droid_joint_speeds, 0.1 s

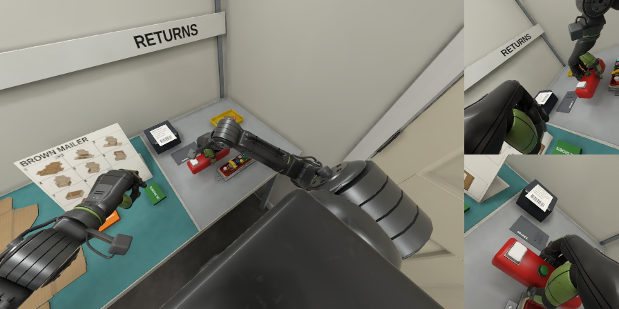R joints 18 37 -22 126 24 -92 37, 440 -213 90, 0 1 -100, 100 1 0, 43, tips 16 17 124, 21 76 125, 4 75 125, -12 74 122, -28 72 109. L joints 45 45 -62 136 23 -52 44, 406 16 180, 33 -35 -88, -63 61 -48, 0, tips 21 -44 80, 17 -47 124, 6 -44 74, -10 -40 66, -22 -38 60. Torso joints 450. Base. Head -39 52. Camera 82 -46 593, 48 -39 -78, -62 -78 0

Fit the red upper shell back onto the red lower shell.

[-0.88, 0.79, 0.81, 0.23, 0.59, 0.62, -0.08, 0.70, 0.000, 0.000, 0.000, 0.000, 0.000, 0.000, 0.000, 0.000, 0.000, 0.000, 0.000, 0.000, 0.000, 0.000, 0.000, -0.01, 0.00, 0.00, -0.02, -0.01, 0.02, 0.00, 1.00, 0.000, 0.000, 0.000, 0.000, 0.000, 0.000, 0.000, 0.000, 0.000, 0.000, 0.000, 0.000, 0.000, 0.000, 0.000, 0.005, 0.000, 0.000, 0.00, 0.00, 0.00]
